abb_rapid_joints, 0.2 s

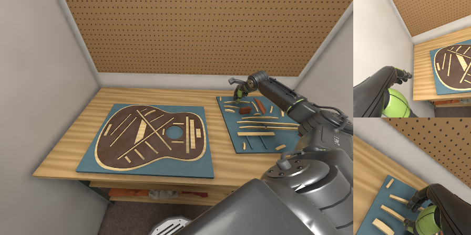R joints 25 74 -22 71 56 -57 32, 470 -658 938, 0 0 -100, 78 -63 0, 19, tips 15 30 124, 24 64 126, 7 64 126, -10 40 66, -21 39 60. L joints -2 118 36 109 121 -71 29, 389 283 1287, -5 -16 -99, -99 17 2, 96, tips 15 12 123, 21 -106 124, 4 -106 125, -13 -107 122, -28 -104 102. Torso joints 462. Base. Head -29 46. Camera 92 -39 1434, 61 -33 -72, -48 -88 0
T_ROB_R: MoveAbsJ [25.3,73.7,-21.7,71.1,55.6,-57.0,32.5], vmax, fine, tool0;
T_ROB_R: g_MoveTo 18.8;
T_ROB_R: Set_thumb [15.1,30.3,124.4];
T_ROB_R: Set_index [23.8,64.0,125.7];
T_ROB_R: Set_middle [6.6,64.2,125.7];
T_ROB_R: Set_ring [-9.7,40.3,66.2];
T_ROB_R: Set_little [-21.5,39.2,59.8];
T_ROB_L: MoveAbsJ [-2.2,118.2,35.6,109.4,121.0,-71.1,29.1], vmax, fine, tool0;
T_ROB_L: g_MoveTo 96.0;
T_ROB_L: Set_thumb [15.1,12.0,123.1];
T_ROB_L: Set_index [21.1,-105.7,124.2];
T_ROB_L: Set_middle [4.0,-106.2,125.3];
T_ROB_L: Set_ring [-12.5,-106.9,121.6];
T_ROB_L: Set_little [-28.1,-104.4,102.2];
Set_torso [461.7];
Set_base [0.0,0.0,0.0];
Set_head [-28.6,45.7];

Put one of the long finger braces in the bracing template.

T_ROB_R: MoveAbsJ [26.3,71.8,-22.3,69.6,54.1,-56.6,32.2], vmax, fine, tool0;
T_ROB_R: Set_thumb [15.0,29.6,125.1];
T_ROB_R: Set_index [23.7,64.6,125.3];
T_ROB_R: Set_middle [6.6,64.1,125.7];
T_ROB_R: Set_ring [-9.7,40.3,66.3];
T_ROB_R: Set_little [-21.3,39.2,59.8];
Set_head [-28.5,45.7];
